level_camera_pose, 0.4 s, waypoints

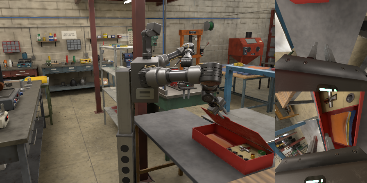R 548 504 1312, 63 74 24, -69 67 -26, 26. L 388 491 1702, 1 100 0, -99 1 -10, 24. Base. Camera 773, -1 25 97, 100 3 0
R637626578563574524431567474026 L597623675501600500401501490024 B500500500

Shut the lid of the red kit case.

R630635575568569526436572475026
